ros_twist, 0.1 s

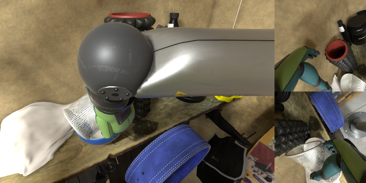R 382 197 165, 47 81 -35, 13 -46 -88, 83, tips 15 0 125, 21 98 126, 4 97 125, -13 97 122, -27 96 106. L 473 245 433, 0 0 -100, -99 -16 0, 96, tips 15 12 123, 21 -106 124, 4 -106 125, -13 -107 122, -28 -104 102. Camera 135 29 374, 81 27 -52, 32 -95 0

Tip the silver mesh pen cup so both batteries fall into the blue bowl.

right_twist: {linear: {x: -0.041, y: 0.164, z: -0.038}, angular: {x: 0.26, y: 0.38, z: 0.06}}
right_gripper: {position: 0.068}
right_thumb: {thumb_x: 0.000, thumb_y: 0.000, thumb_z: 0.000}
right_index: {index_x: 0.000, index_y: 0.000, index_z: 0.000}
right_middle: {middle_x: 0.000, middle_y: 0.000, middle_z: 0.000}
right_ring: {ring_x: 0.000, ring_y: 0.000, ring_z: 0.000}
right_little: {little_x: 0.000, little_y: 0.000, little_z: 0.000}
left_twist: {linear: {x: 0.000, y: 0.000, z: 0.000}, angular: {x: 0.00, y: 0.00, z: 0.00}}
left_gripper: {position: 0.096}
left_thumb: {thumb_x: 0.000, thumb_y: 0.000, thumb_z: 0.000}
left_index: {index_x: 0.000, index_y: 0.000, index_z: 0.000}
left_middle: {middle_x: 0.000, middle_y: 0.000, middle_z: 0.000}
left_ring: {ring_x: 0.000, ring_y: 0.000, ring_z: 0.000}
left_little: {little_x: 0.000, little_y: 0.000, little_z: 0.000}
